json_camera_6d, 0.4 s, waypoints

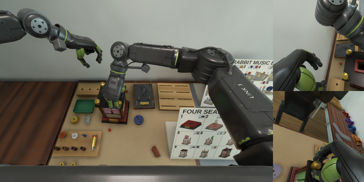R -80 52 530, 0 56 83, -38 76 -52, 19, tips 15 28 124, 24 61 126, 6 62 125, -10 40 65, -21 39 59. L -194 -128 524, 1 56 83, -77 54 -35, 37, tips 15 -21 124, 24 -73 126, 6 -72 125, -10 -41 66, -21 -39 60. Base. Head 0 55. Camera 681, 0 -57 -82
{"right": {"position": [-0.080, 0.052, 0.530], "rotation": [0.923, 0.318, -0.216, -0.384, 0.762, -0.521], "gripper": 0.019, "thumb": [0.015, 0.028, 0.124], "index": [0.024, 0.061, 0.126], "middle": [0.006, 0.062, 0.125], "ring": [-0.010, 0.040, 0.065], "little": [-0.021, 0.039, 0.059]}, "left": {"position": [-0.194, -0.128, 0.524], "rotation": [0.641, 0.630, -0.439, -0.767, 0.536, -0.352], "gripper": 0.037, "thumb": [0.015, -0.021, 0.124], "index": [0.024, -0.073, 0.126], "middle": [0.006, -0.072, 0.125], "ring": [-0.010, -0.041, 0.066], "little": [-0.021, -0.039, 0.060]}, "base": [0.000, 0.000, 0.000], "head": [0.001, 0.960]}

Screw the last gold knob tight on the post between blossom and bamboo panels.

{"right": {"position": [-0.079, 0.052, 0.529], "rotation": [0.387, 0.762, -0.519, -0.922, 0.317, -0.221], "gripper": 0.003, "thumb": [0.016, 0.041, 0.122], "index": [0.022, 0.053, 0.124], "middle": [0.006, 0.057, 0.124], "ring": [-0.010, 0.040, 0.061], "little": [-0.020, 0.040, 0.055]}, "left": {"position": [-0.193, -0.128, 0.524], "rotation": [0.641, 0.630, -0.438, -0.767, 0.536, -0.352], "gripper": 0.037, "thumb": [0.015, -0.021, 0.124], "index": [0.024, -0.073, 0.126], "middle": [0.006, -0.072, 0.125], "ring": [-0.010, -0.041, 0.065], "little": [-0.021, -0.039, 0.060]}, "base": [0.000, 0.000, 0.000], "head": [-0.002, 0.958]}
